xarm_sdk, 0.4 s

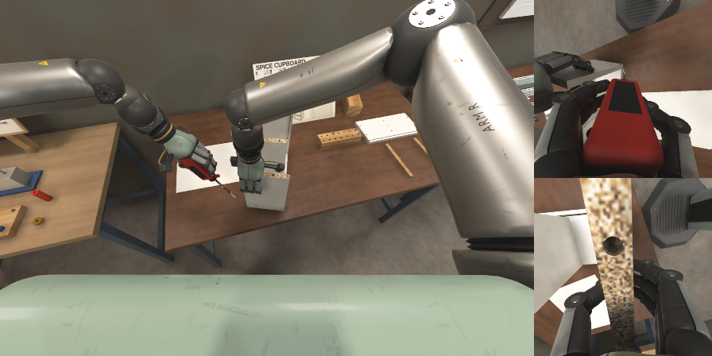R 458 47 177, 0 0 -100, -99 11 0, 9, tips 0 -13 144, 23 14 146, 0 14 146, -23 13 146. L 474 195 242, -6 -42 -90, 10 90 -43, 35, tips 0 26 144, 23 -26 146, 0 -27 147, -23 12 137. Base. Head 0 57. Camera 126 2 736, 54 0 -84, 0 -100 0
right.set_servo_cartesian([458.0, 47.0, 176.8, -179.9, -0.2, -96.5])
right.set_gripper_position(63)
right.move_thumb(0.0, -13.4, 143.6)
right.move_index(23.0, 13.9, 145.8)
right.move_middle(0.0, 13.7, 145.7)
right.move_ring(-23.0, 13.4, 146.1)
left.set_servo_cartesian([474.4, 194.8, 242.2, -154.7, -0.8, 173.4])
left.set_gripper_position(237)
left.move_thumb(0.0, 25.9, 144.4)
left.move_index(23.0, -25.8, 146.3)
left.move_middle(0.0, -26.9, 146.7)
left.move_ring(-23.0, 11.8, 137.2)
base.move(0.0, 0.0, 0.0)
head.move(0.0, 57.3)

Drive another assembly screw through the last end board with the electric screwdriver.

right.set_servo_cartesian([457.2, 45.2, 178.0, -179.5, 0.3, -96.5])
right.set_gripper_position(0)
right.move_thumb(0.0, 22.4, 118.8)
right.move_index(23.0, -6.9, 136.3)
right.move_middle(0.0, -7.2, 136.7)
right.move_ring(-23.0, -9.2, 135.4)
left.set_servo_cartesian([474.2, 194.9, 243.2, -154.7, -0.8, 173.4])
left.set_gripper_position(138)
left.move_thumb(0.0, -10.3, 127.4)
left.move_index(23.0, 0.9, 136.3)
left.move_middle(0.0, 3.3, 134.3)
left.move_ring(-23.0, 11.9, 137.3)
base.move(0.1, -0.1, 0.0)
